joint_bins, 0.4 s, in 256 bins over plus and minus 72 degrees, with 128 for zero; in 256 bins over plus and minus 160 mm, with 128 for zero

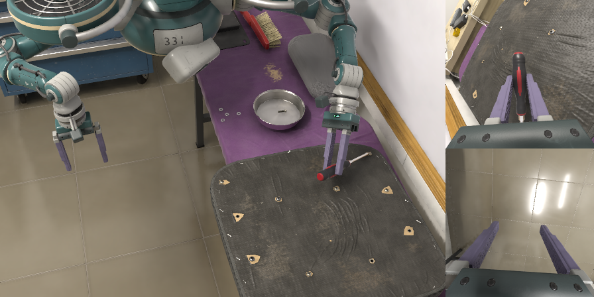R joints 52 74 -50 121 81 -91 -138, 300 -281 106, 10 5 -99, 2 -100 -5, 80. L joints 65 70 -74 88 -84 33 -56, 489 298 124, 68 -35 -65, -71 -53 -46, 24. Torso joints 411. Camera 1253 -187 1170, -64 17 -75, 25 97 1

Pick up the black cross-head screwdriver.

128 128 128 128 128 128 128 255 130 126 126 128 114 126 146 47 128
